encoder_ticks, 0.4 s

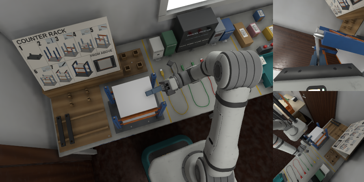R joints 17 37 127 71 93 84, 441 103 1066, -4 100 -3, 35 -2 -93, 5. Torso joints 553. Camera 206 235 1894, 30 -10 -95, -35 -94 -1
2242,2469,3496,2854,3109,3005,5,553

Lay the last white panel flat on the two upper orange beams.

2240,2519,3482,2855,3115,3123,0,553
